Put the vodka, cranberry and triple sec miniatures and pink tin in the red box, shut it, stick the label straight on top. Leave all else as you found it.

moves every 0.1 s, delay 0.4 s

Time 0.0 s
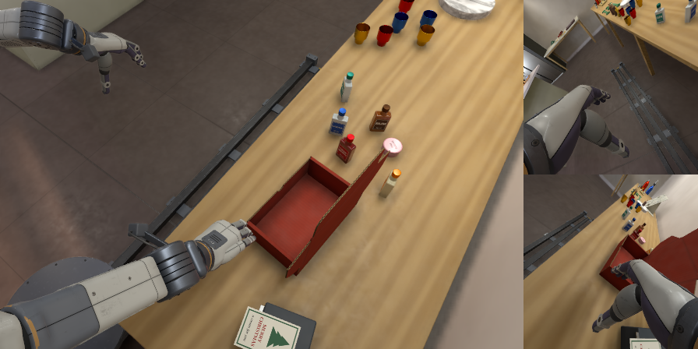C559 R482673309500600500560500580096t515488623i521606624m504606625r487607622l472604602e428569247 L419650415500600500440500420096t515512623i521394624m504394625r487393622l472396602e330628423

hold
R500499500 L500498500
R500494500e500494500 L500494500e500494500
R500488500e500488500 L500489500e500488500
R500483500e501483500 L500484500e500483500
R500480500e500480500 L499479500e500480500
R500475500e497477499 L500474500e501477500
R500475500e497478499 L500475500e501477500
R500478500e499479500 L500478500e500479500
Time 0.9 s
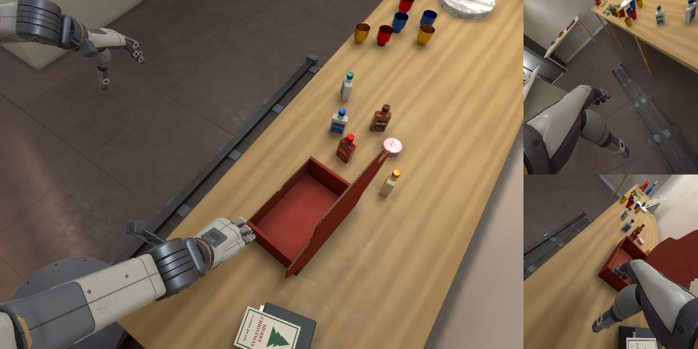C559 R482670309500600500560500580096t515488623i521606624m504606625r487607622l472604602e428566246 L419647415500600500440500420096t515512623i521394624m504394625r487393622l472396602e330626423

R500480500e500480500 L500481500e500480500
R500480500e500480500 L500480500e500480500
R500481500e500480500 L500481500e500480500
R500480500e500480500 L500480500e500480500
R500480500e500480500 L500480500e500480500
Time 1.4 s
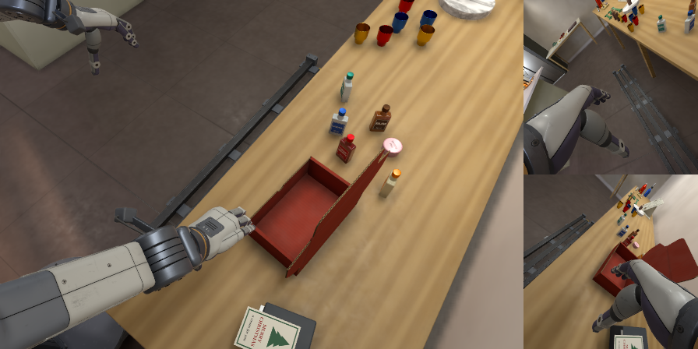C559 R482657309500600500560500580096t515488623i521606624m504606625r487607622l472604602e427555246 L419634415500600500440500420096t515512623i521394624m504394625r487393622l472396602e330614423

R500480500e500480500 L500480500e500480500
R500481500e501480500 L500481500e500481500
R500480500e501479500 L500480500e500480500
R500479500e500479500 L500479500e500479500
R500479500e500479500 L500479500e500479500
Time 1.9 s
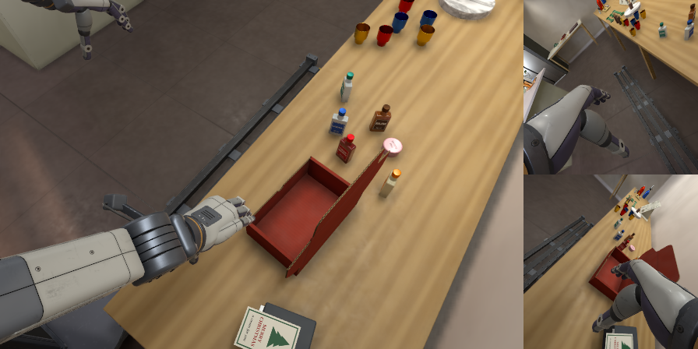C559 R482646309500600500560500580096t515488623i521606624m504606625r487607622l472604602e427544246 L419623415500600500440500420096t515512623i521394624m504394625r487393622l472396602e330603423

R500479500e500479500 L500479500e500479500
R500479500e500479500 L500479500e500479500
R500480500e500480500 L500480500e500479500
R500480500e500480500 L500481500e500480500
R500483500e502481500 L500483500e500482500
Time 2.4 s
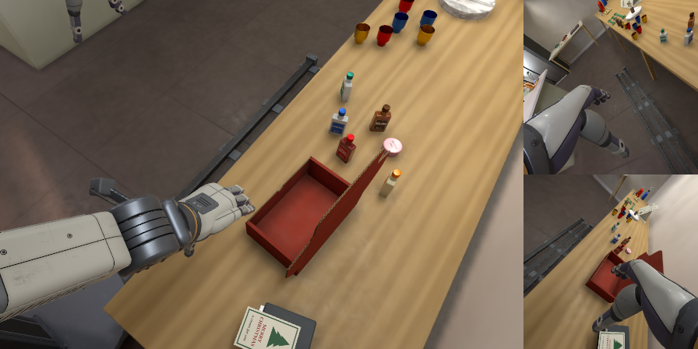C559 R482635309500600500560500580096t515488623i521606624m504606625r487607622l472604602e427532246 L419612415500600500440500420096t515512623i521394624m504394625r487393622l472396602e330592423

R500488500e505484501 L500488500e499485501
R500494500e503490501 L500493500
hold
hold
hold
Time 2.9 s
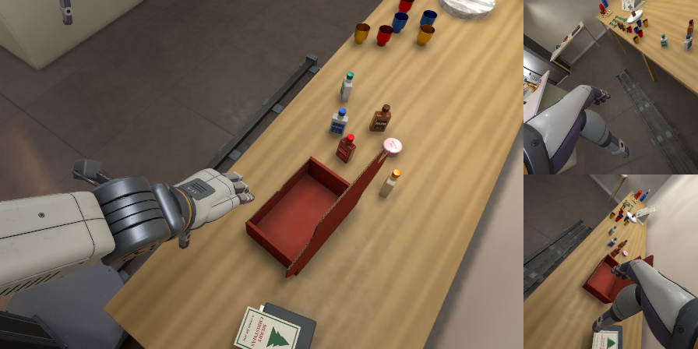C559 R482625309500600500560500580096t515488623i521606624m504606625r487607622l472604602e427522246 L419602415500600500440500420096t515512623i521394624m504394625r487393622l472396602e330581423

L500499500
hold
B501500499
B504500494
B509500487
B514500481
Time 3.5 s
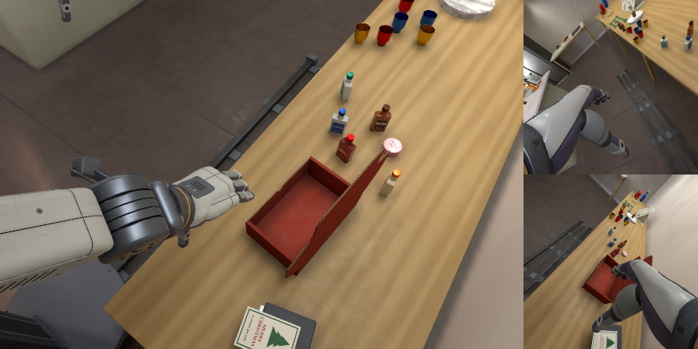C559 R482624309500600500560500580096t515488623i521606624m504606625r487607622l472604602e428519247 L419601415500600500440500420096t515512623i521394624m504394625r487393622l472396602e330579423

B518500475
B523501468
B528502462
B533503456
B537504451
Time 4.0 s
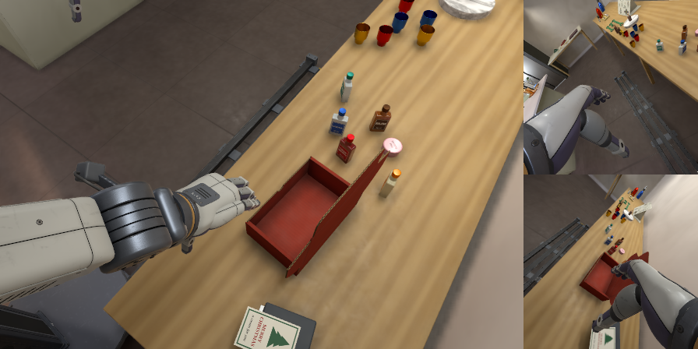C559 R485624306500600500564500577096t515488623i521606624m504606625r487607622l472604602e428519246 L427600414500600500436500423096t515512623i521394624m504394625r487393622l472396602e336579426

B542506445
B545509441
B549512436
B553515431
B555518428
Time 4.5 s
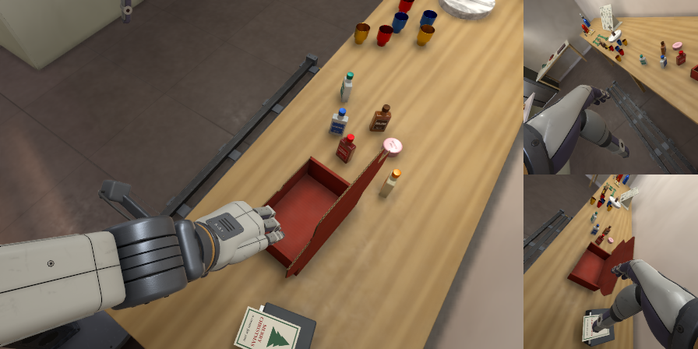C559 R494624294500600500575500566096t515488623i521606624m504606625r487607622l472604602e428519244 L454600411500600500424500434096t515512623i521394624m504394625r487393622l472396602e365579436

B556523425
B558527422
B558531421
B556536418
B554538417
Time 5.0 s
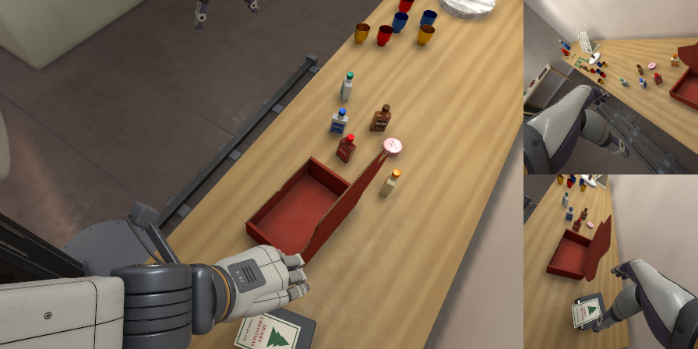C559 R501624279500600500590500544096t515488623i521606624m504606625r487607622l472604602e425519246 L492601402500600500410500456096t515512623i521394624m504394625r487393622l472396602e411579448

B553542416
B549546415
B544547416
B540547417
B536548418
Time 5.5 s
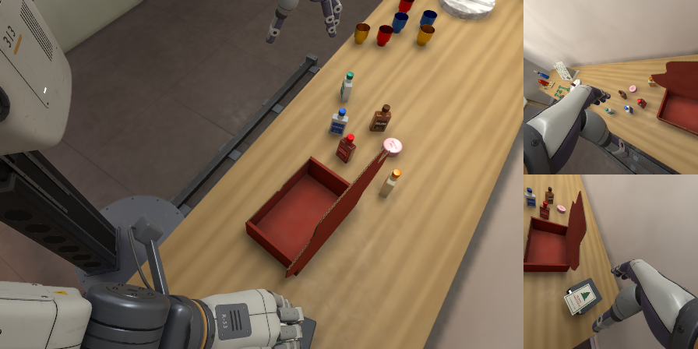C559 R497624267500600500599500515096t515488623i521606624m504606625r487607622l472604602e416519258 L526601387500600500401500485096t515512623i521394624m504394625r487393622l472396602e463579455

B530548420
B525546422
B521544424
B517542428
B513538432
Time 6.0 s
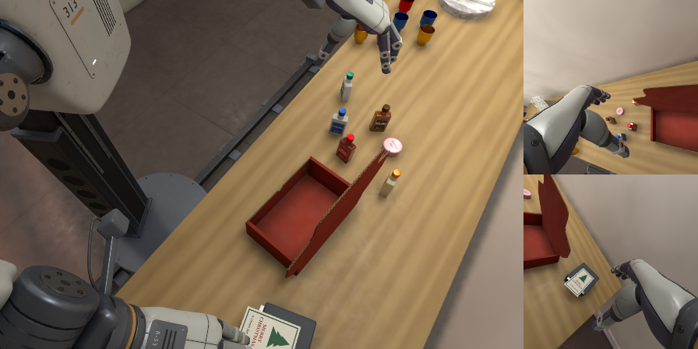C559 R480624263500600500599500483096t515488623i521606624m504606625r487607622l472604602e401519279 L545601367500600500401500517096t515512623i521394624m504394625r487393622l472396602e508579451

B510535435
B507531441
B505528445
B503524449
B502520455
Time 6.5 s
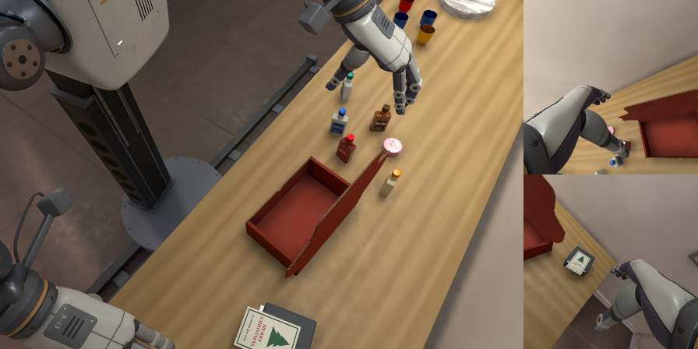C559 R455624266500600500590500457096t515488623i521606624m504606625r487607622l472604602e384519304 L546601348500600500410500543096t515512623i521394624m504394625r487393622l472396602e535579439

B501516462
B500513468
B500511474
B500508481
B500505487
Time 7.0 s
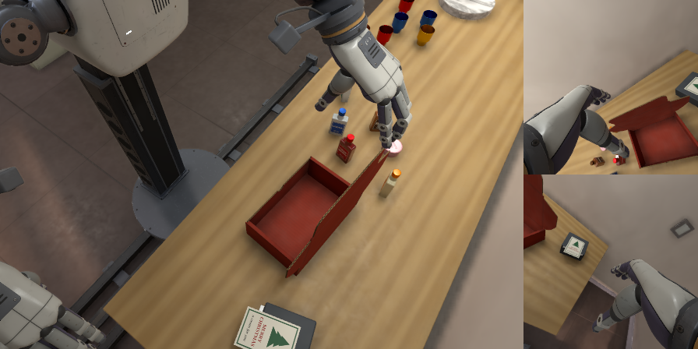C559 R434624272500600500580500440096t515488623i521606624m504606625r487607622l472604602e371519324 L539601335500600500420500560096t515512623i521394624m504394625r487393622l472396602e546579425

B500502493
hold
hold
hold
hold
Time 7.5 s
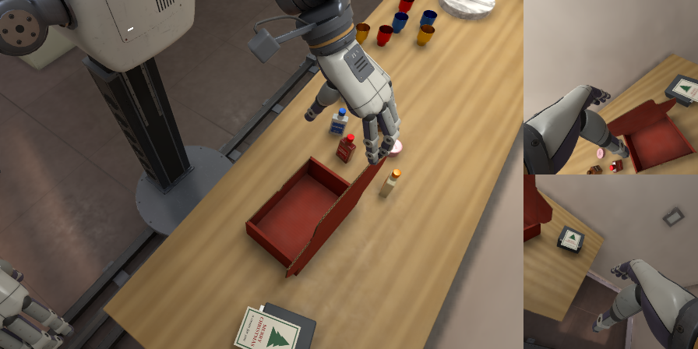C559 R424624275500600500575500434096t515488623i521606624m504606625r487607622l472604602e366519333 L534601330500600500425500566096t515512623i521394624m504394625r487393622l472396602e549579419

L503506509t500494501i500506501m500507500r500507500l500505503
L506514518498499501500t500495501i500505501m500501500r500506500l500504502
L511524529495496504500t500479504i500511503m500508500r500508500l500506503
L514532537492494507500t500494500i500505500m500505500r500505500l500504502
L515536541490493508500r500505500l500502501
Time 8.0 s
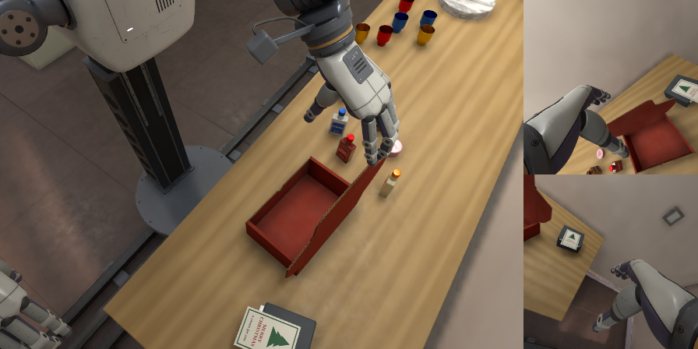C559 R424624275500600500575500434096t515488623i521606624m504606625r487607622l472604602e365519333 L534601330500600500425500566096t515512623i521395624m504394625r487393622l472396602e549579418

L514536541489493508500m500504500
L514537541489492508500t500497500i500501500e507530564
L513536540489492508500t500478500i500510501m500508500e501526565
L513537542488493508500t500501500i500501500m500501500e495522570
L514537542488493507500
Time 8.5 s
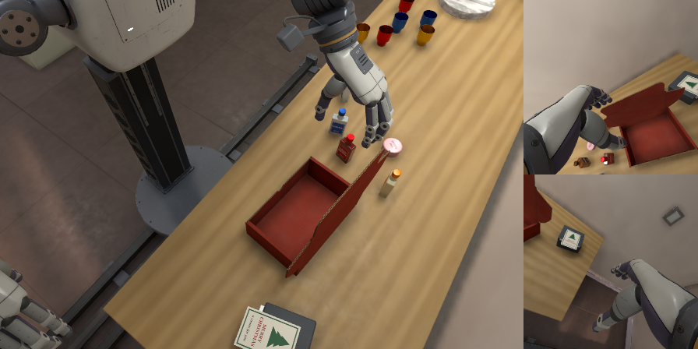C559 R424624275500600500575500434096t515488623i521606624m504606625r487607622l472604602e365519333 L540616347491599486419501559081t515500625i521405626m504403625r488404622l472404607e557592438

L514537542488492506500t500512499
L513537542487492506500
L513537542487492506500
L513536542487492506500
L513536541488493505500
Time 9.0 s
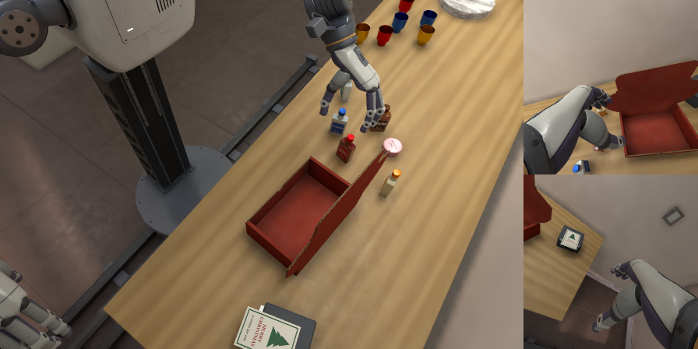C559 R424624275500600500575500434096t515488623i521606624m504606625r487607622l472604602e365519333 L548635368481591464412500547077t515498625i521407626m504406625r488405622l472404607e557606474

L512536542489494504500
L512536542493496502500
L512535541497498501500
L512535540
L512534539
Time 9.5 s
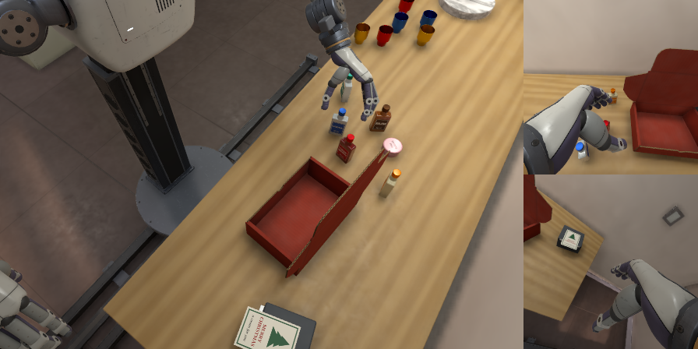C559 R424624275500600500575500434096t515488623i521606624m504606625r487607622l472604602e365519333 L555655390478578441406500534079t515501624i521406626m504406625r488405622l472404607e544605507

L510527531
L506519521
L503510511
hold
hold
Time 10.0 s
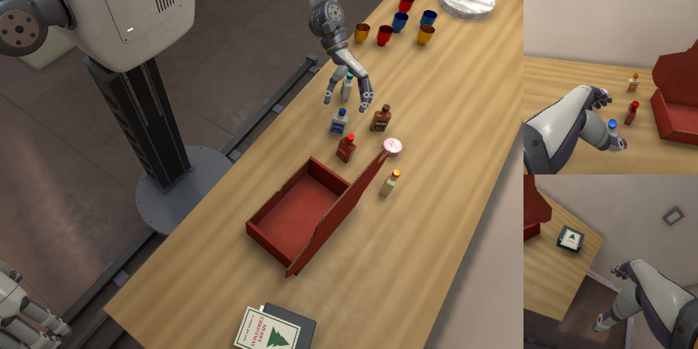C559 R424624275500600500575500434096t515488623i521606624m504606625r487607622l472604602e365519333 L561673411479575437405500531079t515501624i521406626m504406625r488405622l472404607e536597519

hold
hold
L499508496t500494500i500504500m500505500r500505500l500504502
L498516492499500500500
L497521490t500494500i500504500m500505500r500505500e501521493
L497522490t500494500i500504500m500505500r500505500l500506501e502521490
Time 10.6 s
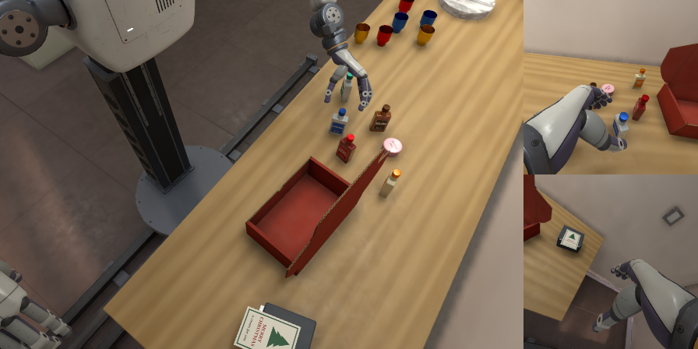C559 R424624275500600500575500434096t515488623i521606624m504606625r487607622l472604602e365519333 L563677415479575437405500531079t515501624i521406626m504406625r488405622l472404607e535596521

L498520490t500495500i500504500m500505500r500505500l500507501
L498517493t500495500i500504500m500505500r500505500l500506500
L498510496t500495500i500504500m500505500r500505500l500505500
Lt500495500i500504500m500505500r500505500l500505500
Li500505500m500505500r500505500l500506500
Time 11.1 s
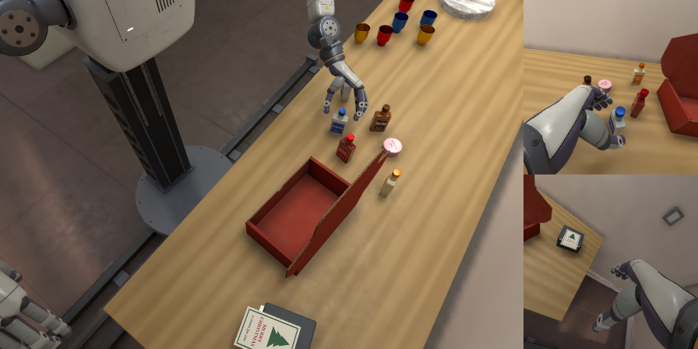C559 R424624275500600500575500434096t515488623i521606624m504606625r487607622l472604602e365519333 L561685411479574436405500531067t515494624i521411626m504412625r488411622l472410609e536605518

Lt500496500i500505500m500505500r500505500l500505500
Lt499496500i500505500m500505500r500505500l500505500
Li500505500m500505500r500505500l500505500
Lt500496500i500505500m500505500r500505500l500505500
Lt500496500i500505500m500505500r500505500l500505500
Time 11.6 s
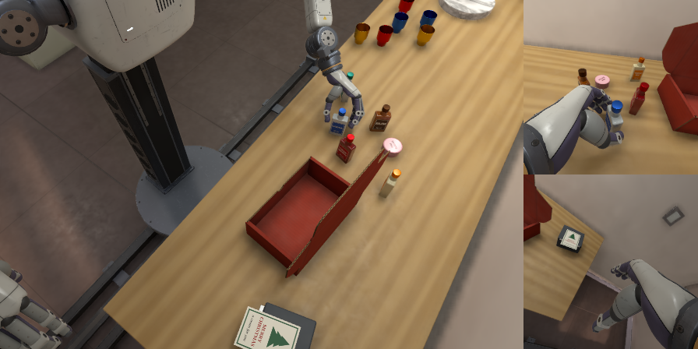C559 R424624275500600500575500434096t515488623i521606624m504606625r487607622l472604602e365519333 L561689409479574436405500531052t516486624i521418626m504420625r488419622l472420609e535610516

Lt500501500i500506500m499500500r500505500l500505500
Li500506500m500499500r500505500l500505500
Lt501493499i500503499m500503499r500504500l500501500
L500498500t502479496i500507498m500506498
L500490499502501499500t503468492i500513497m500509498
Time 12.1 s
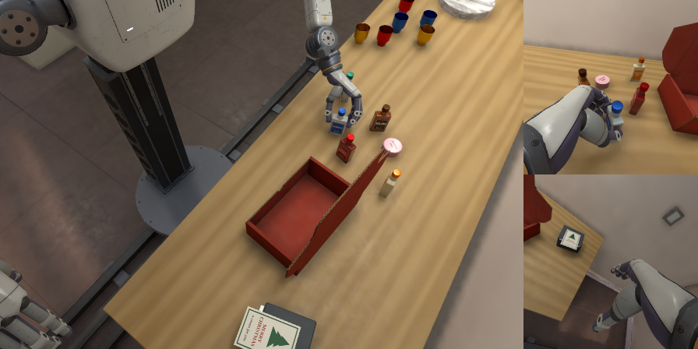C559 R424624275500600500575500434096t515488623i521606624m504606625r487607622l472604602e365519333 L561689409479574436405500531042t515483624i521425626m504426626r488427622l472428609e535610516

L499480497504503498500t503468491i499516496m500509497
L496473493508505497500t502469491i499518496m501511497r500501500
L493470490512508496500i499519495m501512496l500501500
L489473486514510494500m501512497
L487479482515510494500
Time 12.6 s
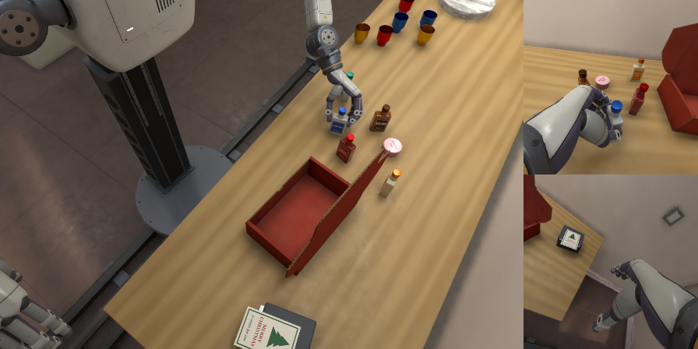C559 R424624275500600500575500434096t515488623i521606624m504606625r487607622l472604602e365519333 L561687409479575437405500532039t515480624i521427625m504426625r488432622l472431609e536608516

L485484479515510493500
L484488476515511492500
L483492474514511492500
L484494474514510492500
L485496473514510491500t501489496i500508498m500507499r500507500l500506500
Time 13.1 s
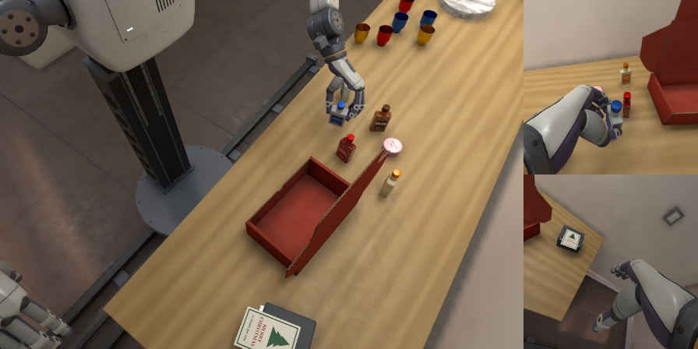C559 R424624275500600500575500434096t515488623i521606624m504606625r487607622l472604602e365519333 L557674404479588457410501545038t515480624i521427625m504426626r488433622l472432609e542600512

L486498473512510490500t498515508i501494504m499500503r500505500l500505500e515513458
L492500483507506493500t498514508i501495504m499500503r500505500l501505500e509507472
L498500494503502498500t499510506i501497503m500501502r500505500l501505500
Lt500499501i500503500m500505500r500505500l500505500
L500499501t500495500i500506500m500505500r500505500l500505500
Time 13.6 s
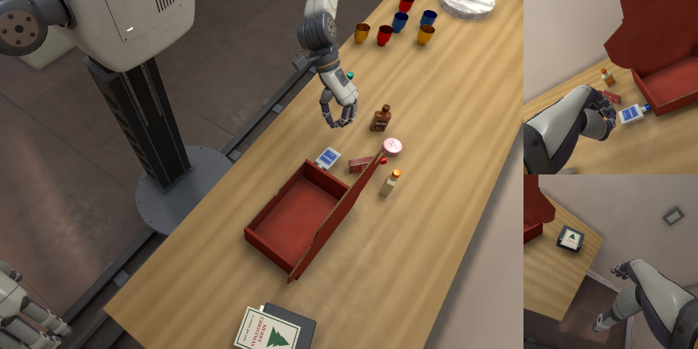C559 R424624275500600500575500434096t515488623i521606624m504606625r487607622l472604602e366519333 L548670392489598485421500561000t517453617i520443622m505439623r488435622l472433609e549609495

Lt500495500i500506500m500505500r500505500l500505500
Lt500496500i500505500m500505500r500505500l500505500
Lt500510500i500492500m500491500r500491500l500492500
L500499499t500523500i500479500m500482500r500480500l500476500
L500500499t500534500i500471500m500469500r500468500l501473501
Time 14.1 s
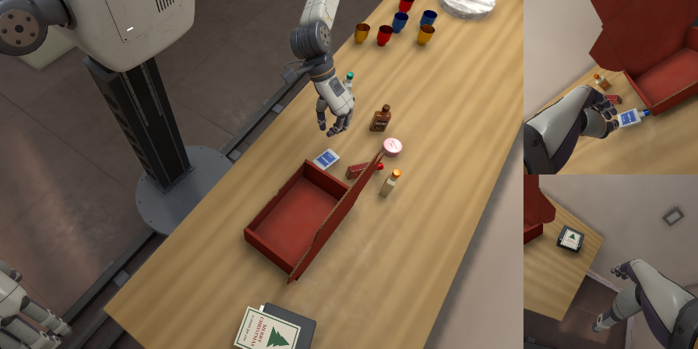C559 R424624275500600500575500434096t515488623i521606624m504606625r487607622l472604602e365519333 L546670388494600493425500566005t515462624i521441625m504443625r488443622l472442609e552610488

L500502498501501500500t500530500i500471500m500476501r500474501l500472498
L500504497501501499500m500481499r500484500l501484498
L501505496501502499500m500489499r500490499
L500506497501502499500l500496499
L500506497502502498500
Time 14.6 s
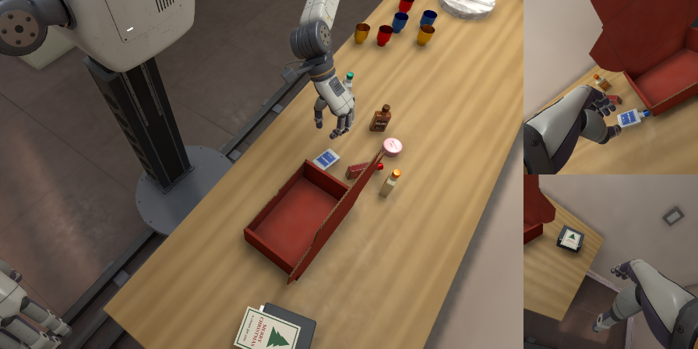C559 R424624275500600500575500434096t515488623i521606624m504606625r487607622l472604602e365519333 L546670387494600493425500566039t515480625i521426626m504428626r488427622l472424610e552610488

L500508496502503498500
L500508495502503498500
L500509495502503498500
L500509494502504498500
L500509494502504498500
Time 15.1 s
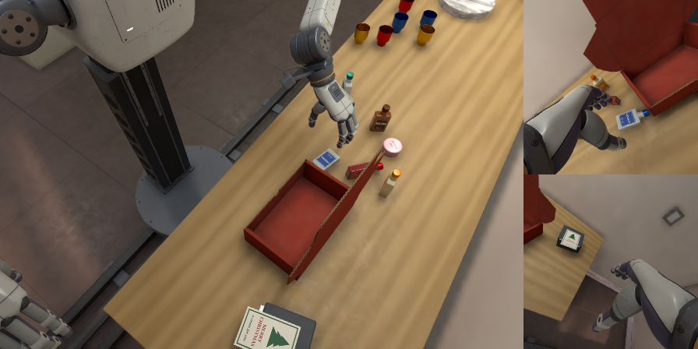C559 R424624275500600500575500434096t515488623i521606624m504606625r487607622l472604602e365519333 L546673386496600495427500568077t515499625i521407626m504407625r488407622l473407608e552612485

L500509494502503498500
L499509495502503498500
L499508495502503498500
L500507495502503498500
L500506496501502498500
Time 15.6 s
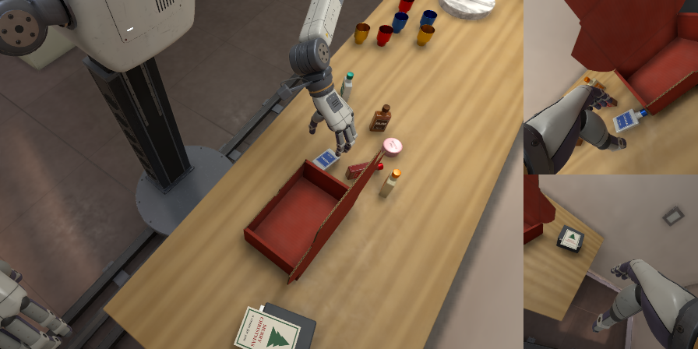C559 R424624275500600500575500434096t515488623i521606624m504606625r487607622l472604602e365519333 L546677383499600499432500573077t515499625i521407626m504407625r488407622l473407608e552615481

L500505496501502499500
L499505497501502499500
L500504497
L500504498
L500503499
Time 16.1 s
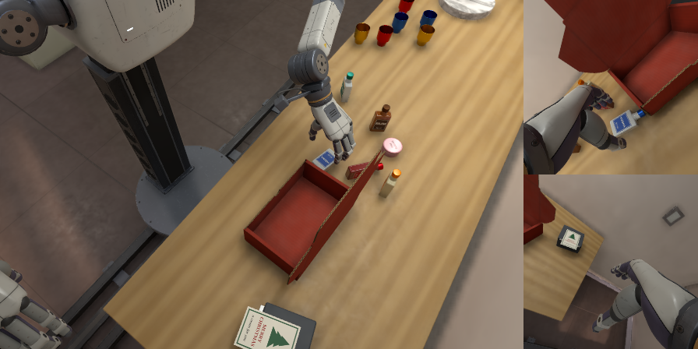C559 R424624275500600500575500434096t515488623i521606624m504606625r487607622l472604602e365519333 L546682380503600502435500576077t515499625i521407626m504407625r488407622l473407608e552617477

hold
hold
L500508500500501500500t500499500m500503501r500503500l500503501
L500517500t500497500i500503500m500505501r500505500l500505501
L500523501m500505500r500505500l500506501e497507497
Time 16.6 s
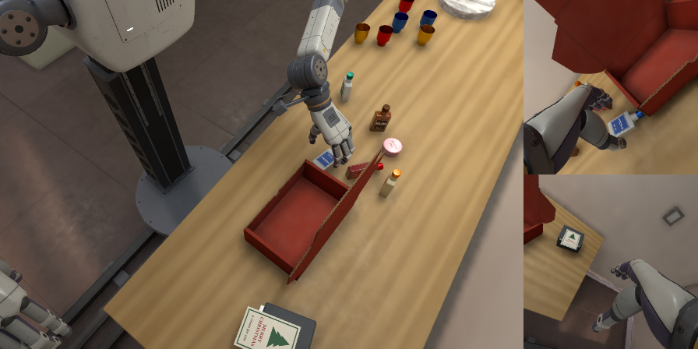C559 R424624275500600500575500434096t515488623i521606624m504606625r487607622l472604602e365519333 L546684379504600503437500577077t515499625i521407626m504407625r488407622l473407608e552618476

L500524501t500496500i500503500m500505500r500505500l500503500e497507497
L500522500t500497500i500503500m500505500r500505500l499499499
L500518500t500497500i500503500m500505500r500505500l499497498
L501510500t500497500i500503500m500505500r500505500
L500504500t500496500i500503500m500505500r500505500
